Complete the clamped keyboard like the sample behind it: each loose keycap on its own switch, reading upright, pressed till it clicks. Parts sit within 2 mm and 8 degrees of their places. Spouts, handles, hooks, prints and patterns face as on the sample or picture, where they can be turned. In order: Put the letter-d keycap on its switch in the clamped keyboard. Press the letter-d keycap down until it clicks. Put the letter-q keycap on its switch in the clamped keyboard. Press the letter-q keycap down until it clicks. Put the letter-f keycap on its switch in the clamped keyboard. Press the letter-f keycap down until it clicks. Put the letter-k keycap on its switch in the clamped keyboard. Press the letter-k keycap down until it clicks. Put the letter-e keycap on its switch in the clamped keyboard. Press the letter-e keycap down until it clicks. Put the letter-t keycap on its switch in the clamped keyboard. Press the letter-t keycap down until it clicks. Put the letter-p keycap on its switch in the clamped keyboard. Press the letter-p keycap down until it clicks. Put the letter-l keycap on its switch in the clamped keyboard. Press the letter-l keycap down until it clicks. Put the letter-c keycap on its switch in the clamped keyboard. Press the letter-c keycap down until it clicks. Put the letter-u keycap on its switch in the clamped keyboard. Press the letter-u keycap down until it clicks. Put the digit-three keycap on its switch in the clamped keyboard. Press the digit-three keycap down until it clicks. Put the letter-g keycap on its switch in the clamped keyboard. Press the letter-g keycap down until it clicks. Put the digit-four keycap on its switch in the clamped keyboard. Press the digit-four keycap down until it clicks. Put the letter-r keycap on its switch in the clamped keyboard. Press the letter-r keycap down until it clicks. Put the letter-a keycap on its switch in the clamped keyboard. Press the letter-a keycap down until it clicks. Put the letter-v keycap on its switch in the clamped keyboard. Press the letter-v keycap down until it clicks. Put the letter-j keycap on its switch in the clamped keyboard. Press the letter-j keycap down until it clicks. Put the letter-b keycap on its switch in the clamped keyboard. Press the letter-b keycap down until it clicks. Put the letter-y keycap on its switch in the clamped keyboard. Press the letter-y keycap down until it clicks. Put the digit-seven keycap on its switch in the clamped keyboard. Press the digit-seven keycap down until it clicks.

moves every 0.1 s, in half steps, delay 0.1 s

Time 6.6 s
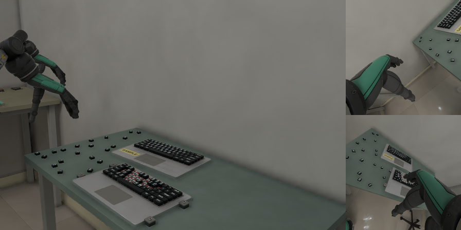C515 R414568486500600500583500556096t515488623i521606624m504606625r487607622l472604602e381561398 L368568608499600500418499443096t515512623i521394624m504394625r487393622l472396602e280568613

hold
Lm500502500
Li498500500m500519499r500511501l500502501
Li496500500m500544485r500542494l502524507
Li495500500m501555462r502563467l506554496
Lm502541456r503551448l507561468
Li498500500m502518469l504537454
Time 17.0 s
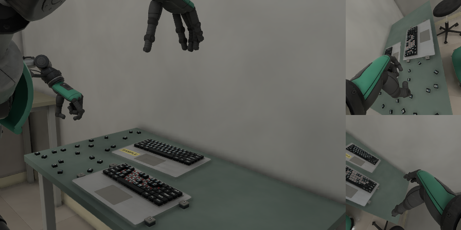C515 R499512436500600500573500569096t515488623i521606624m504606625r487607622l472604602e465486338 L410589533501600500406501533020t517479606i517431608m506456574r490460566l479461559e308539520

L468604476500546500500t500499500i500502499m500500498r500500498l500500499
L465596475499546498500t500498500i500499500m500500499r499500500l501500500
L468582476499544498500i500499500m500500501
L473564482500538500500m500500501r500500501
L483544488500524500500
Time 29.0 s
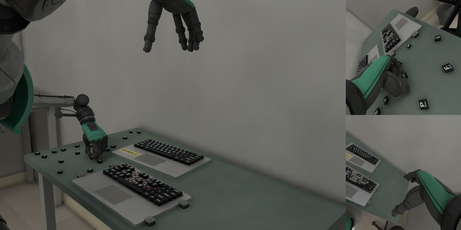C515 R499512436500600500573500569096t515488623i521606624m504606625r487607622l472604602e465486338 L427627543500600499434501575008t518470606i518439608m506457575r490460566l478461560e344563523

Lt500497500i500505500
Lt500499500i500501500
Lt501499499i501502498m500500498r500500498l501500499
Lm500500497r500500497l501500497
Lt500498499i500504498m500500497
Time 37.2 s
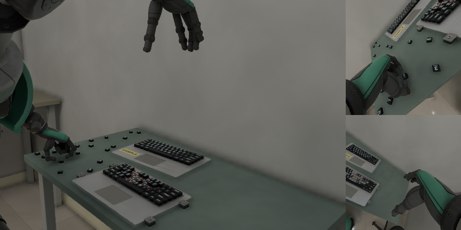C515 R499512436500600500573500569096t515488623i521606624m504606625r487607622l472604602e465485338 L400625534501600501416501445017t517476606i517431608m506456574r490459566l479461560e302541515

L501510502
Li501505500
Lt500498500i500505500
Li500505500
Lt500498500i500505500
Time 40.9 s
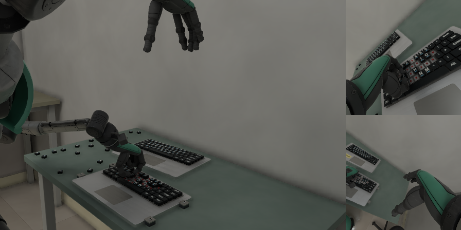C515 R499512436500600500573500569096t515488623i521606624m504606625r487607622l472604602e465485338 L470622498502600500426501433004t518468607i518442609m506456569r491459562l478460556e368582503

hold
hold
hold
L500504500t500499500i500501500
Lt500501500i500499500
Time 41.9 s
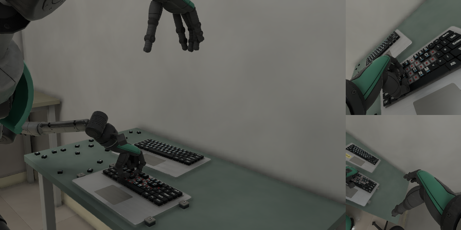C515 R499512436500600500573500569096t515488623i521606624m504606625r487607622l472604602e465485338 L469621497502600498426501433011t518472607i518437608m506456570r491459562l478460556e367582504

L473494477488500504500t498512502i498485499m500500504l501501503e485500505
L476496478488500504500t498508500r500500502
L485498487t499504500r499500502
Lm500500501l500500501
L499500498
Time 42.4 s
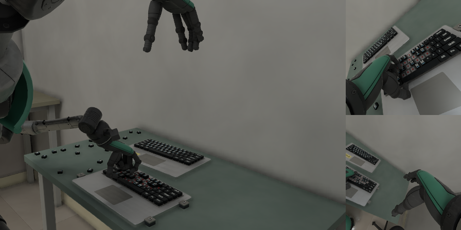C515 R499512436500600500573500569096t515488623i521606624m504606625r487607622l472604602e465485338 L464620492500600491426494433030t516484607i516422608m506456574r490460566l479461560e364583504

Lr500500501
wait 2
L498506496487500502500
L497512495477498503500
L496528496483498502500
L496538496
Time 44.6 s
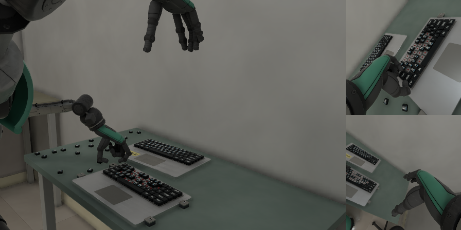C515 R499512436500600500573500569096t515488623i521606624m504606625r487607622l472604602e465486338 L449616514494600492401493484019t517477607i517431608m506456574r490460566l479461560e344572518

L440506592508570489500t500498500i500499500r500501500
L444514586506564490500i499499501m500500501r500500501
L457528566505552491500r500499500
L471538545503536492500
L483536524501520497500
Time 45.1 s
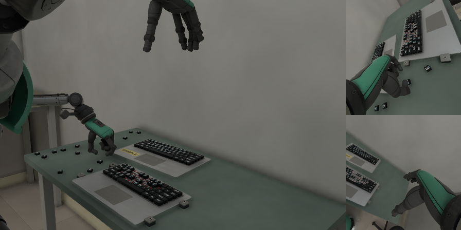C515 R499512436500600500573500569096t515488623i521606624m504606625r487607622l472604602e465485338 L437622534501600499406501535017t517475607i517430608m506456575r490460566l479461560e335566520

L494526510500508500500
L498514501
hold
hold
hold
L501504497500502500500t501495500i501505500
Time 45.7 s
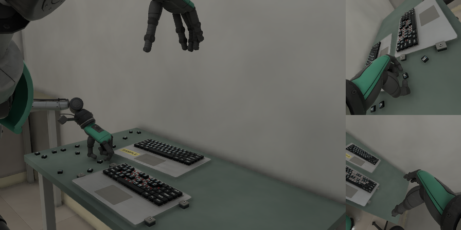C515 R499512436500600500573500569096t515488623i521606624m504606625r487607622l472604602e465485338 L436625535501600499407501538017t517475607i517430608m506456575r490460566l479461560e336567520

L503508496
L503508496i501506500
L502504499i500506500
L500502500i501505500
Lt500499500i501506500
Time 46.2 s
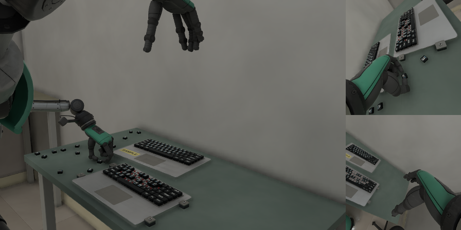C515 R499512436500600500573500569096t515488623i521606624m504606625r487607622l472604602e465485338 L436627535501600499408501539009t518470607i518438608m506456575r490460566l479461560e337568519

Lt500497500i501506500
Lt499496500i500506500
Lt500500499i500501499
Lt500499498i500502498m500500498r500500498l500500499
Lm500500497r500500497l500500498
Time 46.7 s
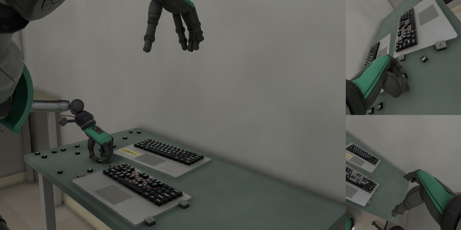C515 R499512436500600500573500569096t515488623i521606624m504606625r487607622l472604602e465485338 L436627534501600499408501539005t517470607i518442609m506456575r490460566l479461560e337568519

Lt500497499i500503499m500500497l500500497
L501494497m500500497r500500498
L503482496500498500500r500499498l500499498
L513464487500490500500i501504498m500500498
L529450468500478500500
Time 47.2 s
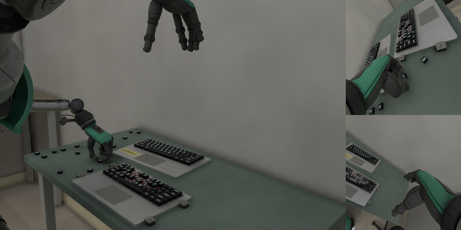C515 R499512436500600500573500569096t515488623i521606624m504606625r487607622l472604602e465485338 L437624534501600499407501537004t518468607i518442609m506456570r490459562l479460556e336567520

L549454445501464502500
L568470424500452500500
L579486412500444500500
L585496409500440500500
L585498411502438499500
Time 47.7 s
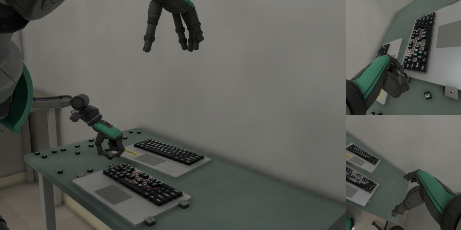C515 R499512436500600500573500569096t515488623i521606624m504606625r487607622l472604602e465485338 L453616516500600500400500498004t518468607i519442609m506456569r490459562l479460556e347572517

L583500410501438497500
L581502411502440499500
L579504412500442500500
L572506420500448500500
L559514435503456501500
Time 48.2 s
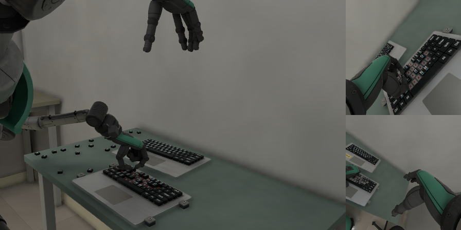C515 R499512436500600500573500569096t515488623i521606624m504606625r487607622l472604602e465485338 L475616492501600500415501447004t518468607i519442609m506456569r490459562l479460556e374582500

L541518456503468501500
L521520474500482500500
L508516489
hold
L499502498500500500500
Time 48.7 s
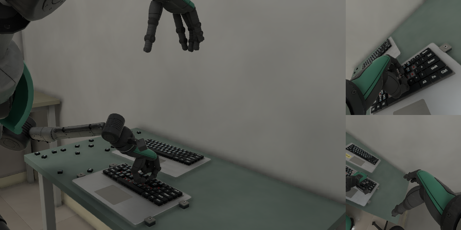C515 R499512436500600500573500569096t515488623i521606624m504606625r487607622l472604602e465485338 L483620484501600501428501431004t518468607i519442609m506456569r490459562l479460556e383583491

hold
hold
L500504500498498496500
L502508499496496496500
L500510500
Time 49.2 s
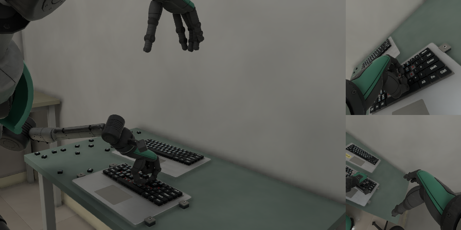C515 R499512436500600500573500569096t515488623i521606624m504606625r487607622l472604602e465485338 L483621484502600500429502430004t518468607i519442609m506456569r490459562l479460556e382583491

L500510500497500499500
L500508500499500498500
hold
hold
hold
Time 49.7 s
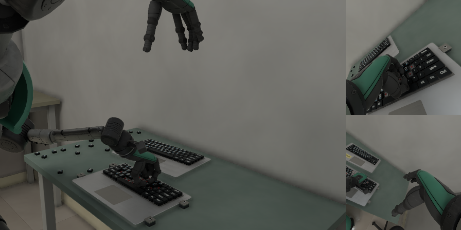C515 R499512436500600500573500569096t515488623i521606624m504606625r487607622l472604602e465485338 L483622484504600499429502429004t517468607i518442608m506456569r490459562l479460556e382584491

L500506500t500499499i500502499
Lt501500500i500501500
Lt500501500i500499500
Lt500502500i500498500
L500500500t500503500i500497500
L497492499t500504501i500496501e502494508
L488488490496500502500t499510502i498488500m500500502r500500502l500500501
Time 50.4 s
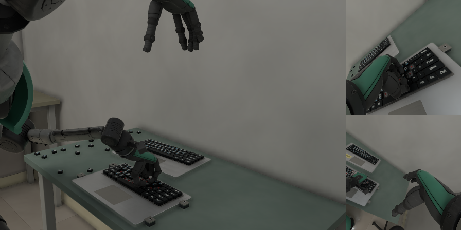C515 R499512436500600500573500569096t515488623i521606624m504606625r487607622l472604602e465485338 L483622483503600499429501429009t517471607i519439608m506456569r490459562l479460556e382583491

L478490482491500504500t499512500i498485499m500500503l500501502
L473494477489500505500t498511500i498486499m500500504r500501503l500501503
L474496479491500504500t499505499r500500502
L484498486495500503500m500500502r500500502
L495500494r500500501
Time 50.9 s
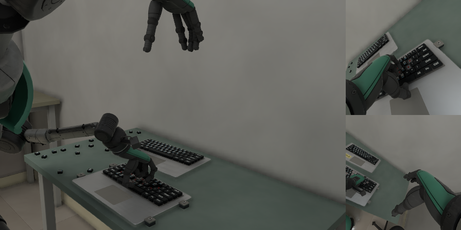C515 R499512436500600500573500569096t515488623i521606624m504606625r487607622l472604602e465485338 L477621478500600491429494429029t516483607i516422608m506456574r490459565l478461559e379585491

Ll501500501
hold
L500500500497500499500
L499504498487500500500
L496512496479498502500
L496528496
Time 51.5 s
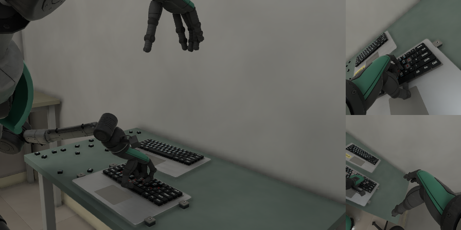C515 R499512436500600500573500569096t515488623i521606624m504606625r487607622l472604602e465485338 L477621478500599485430489430029t516483607i516422608m506456574r490460566l479461560e378586491

L496540496494500501500
L493538495
L493534495i499498505
hold
L493532495497500508500i499498507
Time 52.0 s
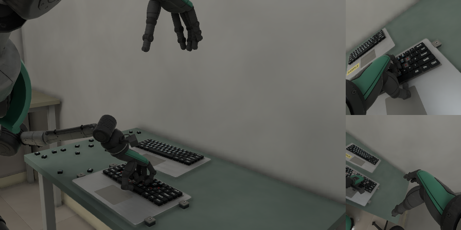C515 R498512436500600500573500569096t515488623i521606624m504606625r487607622l472604602e465485338 L477623477503598482430489430028t516483607i517424603m506456574r490460566l479461560e377587491

hold
Li498497508
L493530495t500498500i499499506
L496508496t501495500i500503504
L497488499t501495500i500503503
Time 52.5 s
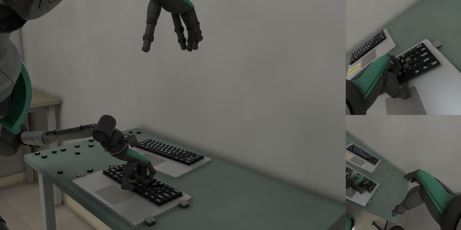C515 R499512436500600500573500569096t515488623i521606624m504606625r487607622l472604602e465486338 L477622477503598483430490429027t516482607i516424606m506456574r490460566l479461560e377587491

L494478505496504506500t501496499i500504501
L485472514499508503500i500505500
L458474532505516502500e464492540
L436480552509526500500t500499500i500503500e434492557
L417490568510532497500e407492564
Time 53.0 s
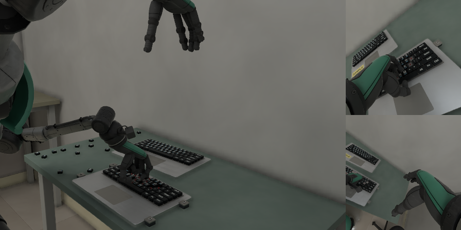C515 R499512436500600500573500569096t515488623i521606624m504606625r487607622l472604602e465485338 L471617482498599484424489436019t517477606i517430608m506456574r490460566l479461560e370585498

L408496576510536497500i501502499l500500499e386484563
L403498579510540497500i500502499m500500498r500500498l500500498
L403498579512540496500i500500499m499500500r499500500l500501500
L404506576511538495500t500499500i499499500m500500501r500500501l500500501
L409514574509536496500
